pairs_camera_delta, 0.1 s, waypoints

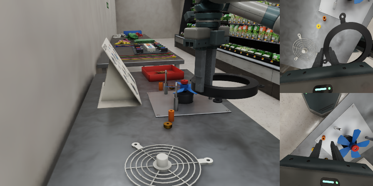R 299 -94 1070, 3 95 32, -73 23 -64, 38. L 185 -19 659, 3 95 31, 85 -19 50, 23. Camera 1189, -3 -95 -32

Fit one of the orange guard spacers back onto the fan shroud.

R: position x=+14 y=+32 z=+21 rotation rx=+0.0 ry=-2.3 rz=-1.4 | L: position x=-1 y=+1 z=+0 rotation rx=-0.1 ry=+0.1 rz=-0.2 grip=-23
